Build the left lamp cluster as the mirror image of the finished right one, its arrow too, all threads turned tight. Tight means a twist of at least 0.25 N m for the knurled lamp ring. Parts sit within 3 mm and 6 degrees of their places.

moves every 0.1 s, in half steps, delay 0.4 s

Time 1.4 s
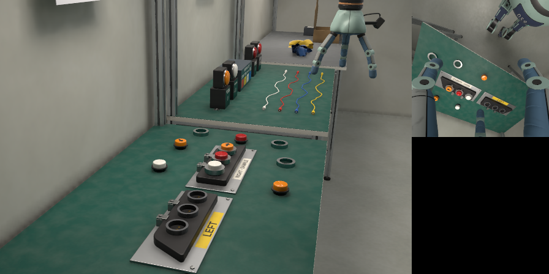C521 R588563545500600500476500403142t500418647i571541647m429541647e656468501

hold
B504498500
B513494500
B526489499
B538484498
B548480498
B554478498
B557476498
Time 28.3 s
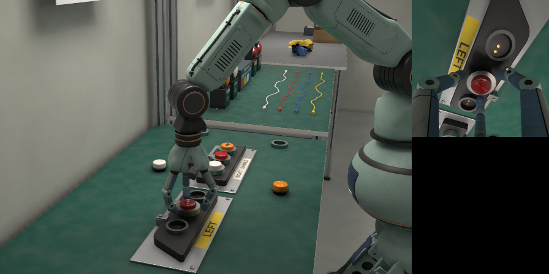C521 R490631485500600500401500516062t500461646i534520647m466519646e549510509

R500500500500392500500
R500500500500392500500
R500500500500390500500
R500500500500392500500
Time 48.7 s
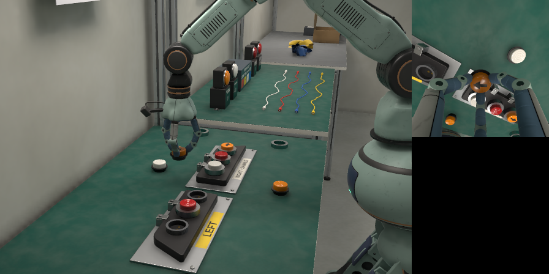C521 R481619529500600501527499596034t500475646i523513646m480512645e550503532

R504500374498522501500
R505500375500522500500t500511496i487490494m510494496
R504500384500520500500t500510496i488491494m509494496
R504500397498516501500
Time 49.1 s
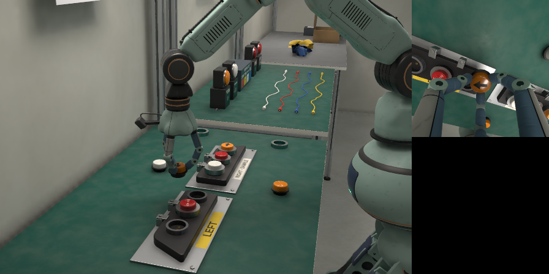C521 R483619501500600501543499590033t500475646i522513646m480512645e550505518

R504500419497512500500
R502500445499508498500
R501500466
R502500486498502501500
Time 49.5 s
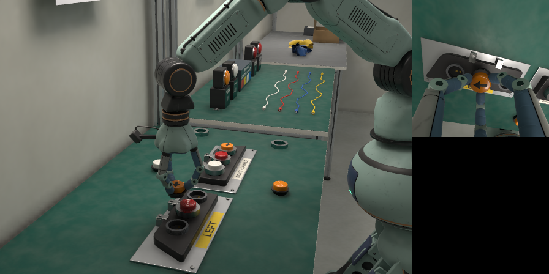C521 R484619475500600501556499583033t500475646i522513646m480512645e550509505

hold
hold
R498500501
hold
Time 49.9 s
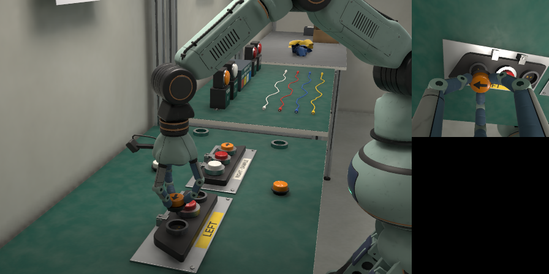C521 R484619467500600500559499581033t500475646i522513646m479512645e550512501

hold
hold
R502508499
R503516497500502500500
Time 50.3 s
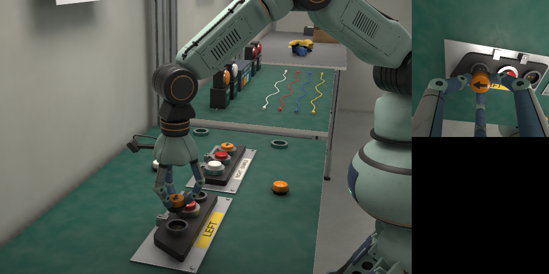C521 R484619467500600500559500581033t500475646i522513646m479512645e550511502

R503526497
R503530497498502501500
R503532500500504503500
R501526502
R500518500
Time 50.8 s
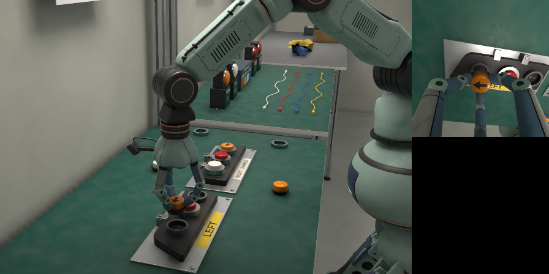C521 R485621467500600500560500580033t500475646i522513646m479512645e549513501

R500512500
R500510500
R500510500
R500510500
